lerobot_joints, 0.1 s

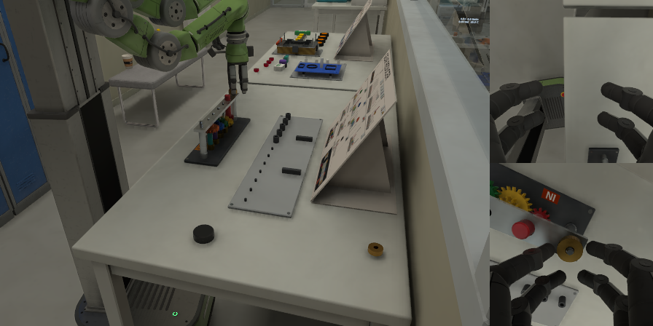R joints -56 14 25 71 125 141 76, 348 194 120, 0 0 -100, -26 97 0, 33, tips 17 -25 146, 18 24 146, -18 14 146, -18 -14 146. L joints 58 -31 82 58 125 141 -124, 276 510 170, 0 0 -100, 98 -19 0, 59, tips 18 38 138, 18 -37 138, -18 -38 138, -18 38 138. Torso joints 840. Base. Camera 529 -1045 544, -12 86 -49, 99 12 -3
{"right_j1.pos": -55.6, "right_j2.pos": 13.6, "right_j3.pos": 24.6, "right_j4.pos": 71.4, "right_j5.pos": 125.2, "right_j6.pos": 141.1, "right_j7.pos": 75.8, "right_grip.pos": 26, "right_thumb_x.pos": 17.4, "right_thumb_y.pos": -25.0, "right_thumb_z.pos": 145.7, "right_index_x.pos": 18.4, "right_index_y.pos": 23.9, "right_index_z.pos": 146.1, "right_middle_x.pos": -18.4, "right_middle_y.pos": 14.4, "right_middle_z.pos": 145.9, "right_ring_x.pos": -18.4, "right_ring_y.pos": -14.3, "right_ring_z.pos": 146.1, "left_j1.pos": 57.9, "left_j2.pos": -30.8, "left_j3.pos": 82.1, "left_j4.pos": 58.2, "left_j5.pos": 125.2, "left_j6.pos": 141.1, "left_j7.pos": -123.6, "left_grip.pos": 47, "left_thumb_x.pos": 18.3, "left_thumb_y.pos": 37.5, "left_thumb_z.pos": 137.7, "left_index_x.pos": 18.4, "left_index_y.pos": -37.2, "left_index_z.pos": 137.8, "left_middle_x.pos": -18.4, "left_middle_y.pos": -37.9, "left_middle_z.pos": 137.9, "left_ring_x.pos": -18.4, "left_ring_y.pos": 37.9, "left_ring_z.pos": 138.0, "t1.pos": 840.0, "forward.pos": 0.0, "left.pos": 0.0, "turn_left.pos": 0.0}

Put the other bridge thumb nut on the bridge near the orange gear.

{"right_j1.pos": -55.6, "right_j2.pos": 13.6, "right_j3.pos": 24.7, "right_j4.pos": 71.4, "right_j5.pos": 125.2, "right_j6.pos": 141.1, "right_j7.pos": 75.7, "right_grip.pos": 28, "right_thumb_x.pos": 18.4, "right_thumb_y.pos": -26.0, "right_thumb_z.pos": 146.2, "right_index_x.pos": 18.4, "right_index_y.pos": 23.8, "right_index_z.pos": 146.6, "right_middle_x.pos": -18.4, "right_middle_y.pos": 22.4, "right_middle_z.pos": 146.3, "right_ring_x.pos": -18.4, "right_ring_y.pos": -22.3, "right_ring_z.pos": 146.6, "left_j1.pos": 57.9, "left_j2.pos": -30.9, "left_j3.pos": 82.2, "left_j4.pos": 58.3, "left_j5.pos": 125.2, "left_j6.pos": 141.1, "left_j7.pos": -123.7, "left_grip.pos": 47, "left_thumb_x.pos": 18.2, "left_thumb_y.pos": 38.5, "left_thumb_z.pos": 137.9, "left_index_x.pos": 18.4, "left_index_y.pos": -37.6, "left_index_z.pos": 138.0, "left_middle_x.pos": -18.4, "left_middle_y.pos": -37.8, "left_middle_z.pos": 138.0, "left_ring_x.pos": -18.4, "left_ring_y.pos": 38.0, "left_ring_z.pos": 137.9, "t1.pos": 840.0, "forward.pos": 0.3, "left.pos": 0.0, "turn_left.pos": 0.0}
